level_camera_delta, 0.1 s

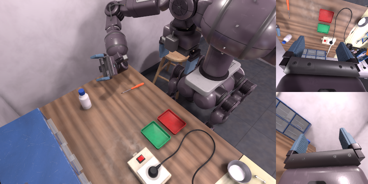R -191 516 601, -49 -52 -70, -22 -70 68, 94. L 115 342 433, 0 100 0, 64 0 -76, 94. Camera 1405, -1 75 66, 100 2 0

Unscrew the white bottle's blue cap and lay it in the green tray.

R484521483501488454500 L500500500
